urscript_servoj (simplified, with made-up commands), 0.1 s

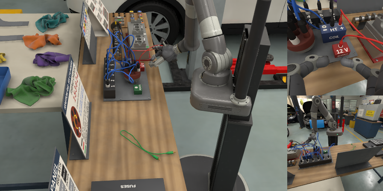R joints 50 31 -15 143 96 69 -98, 420 -297 85, 82 -5 -58, -6 -100 0, 24, tips 0 -25 158, 30 123 158, 0 22 160, -30 125 157. Torso joints 811. Base. Camera 198 1501 1171, 11 -79 -60, -99 -17 3
servoj([0.8723, 0.5346, -0.2625, 2.5013, 1.6732, 1.1960, -1.7036])
rq_move(214)
set_thumb([0.000, -0.025, 0.158])
set_index([0.030, 0.123, 0.158])
set_middle([0.000, 0.022, 0.160])
set_ring([-0.030, 0.125, 0.157])
set_torso([0.811])
set_base([0.000, 0.000, 0.0000])

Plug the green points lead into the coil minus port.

servoj([0.8160, 0.4318, -0.3120, 2.4760, 1.5194, 0.9950, -1.4635])
set_index([0.030, 0.129, 0.152])
set_base([0.000, 0.000, -0.0002])
